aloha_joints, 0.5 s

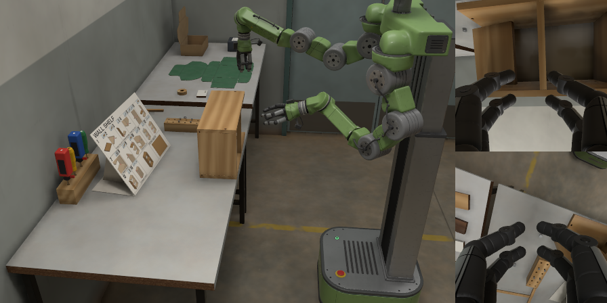R joints 22 61 35 14 56 -142 -77, 647 -427 281, 0 0 -100, -36 93 0, 14, tips 19 -15 146, 18 15 147, -18 15 147, -18 -15 146. L joints -52 -32 58 83 -36 -70 -20, 513 -71 193, 95 -7 -32, 9 99 7, 40, tips 18 28 147, 18 -28 147, -18 -28 147, -18 28 147. Torso joints 664. Base. Camera 419 1782 1087, 12 -86 -50, -99 -13 -2
[-0.913, -0.562, 1.009, 1.442, -0.622, -1.227, -0.344, 0.32, 0.018, 0.028, 0.147, 0.018, -0.028, 0.147, -0.018, -0.028, 0.147, -0.018, 0.028, 0.147, 0.386, 1.065, 0.615, 0.242, 0.976, -2.486, -1.350, 0.11, 0.019, -0.015, 0.146, 0.018, 0.015, 0.147, -0.018, 0.015, 0.147, -0.018, -0.015, 0.146, 0.664, 0.000, 0.000, 0.000]

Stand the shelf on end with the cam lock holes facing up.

[-0.824, -0.303, 0.658, 1.241, -1.203, -0.970, 0.175, 0.32, 0.018, 0.028, 0.147, 0.018, -0.028, 0.147, -0.018, -0.028, 0.147, -0.018, 0.028, 0.147, 0.385, 1.062, 0.620, 0.241, 0.978, -2.488, -1.349, 0.11, 0.018, -0.015, 0.147, 0.018, 0.016, 0.146, -0.018, 0.016, 0.147, -0.018, -0.016, 0.147, 0.664, 0.000, 0.000, 0.000]
